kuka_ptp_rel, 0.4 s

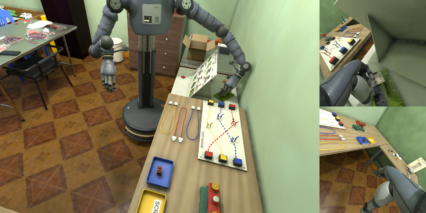R joints 11 30 -7 121 23 -89 21, 496 -270 261, 0 0 -100, 100 0 0, 96, tips 15 -12 123, 21 106 124, 4 106 125, -13 107 122, -28 104 102. L joints 25 64 -52 45 -53 68 79, 373 548 68, -17 -4 -98, -52 85 6, 0, tips 18 -37 106, 20 -50 106, 6 -44 74, -10 -40 66, -21 -39 59. Torso joints 796. Base. Camera 1345 -195 845, -72 18 -67, 18 98 7

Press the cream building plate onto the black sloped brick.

R: PTP_REL {A1 0.50, A2 -0.23, A3 -0.45, A4 -0.33, A5 -0.29, A6 -0.22, A7 0.07}
L: PTP_REL {A1 1.37, A2 -2.73, A3 -0.26, A4 -4.82, A5 -0.69, A6 1.29, A7 -2.03}
L: GRIP(0.3)
L: SET_thumb({thumb_x 0.2, thumb_y -3.1, thumb_z -0.6})
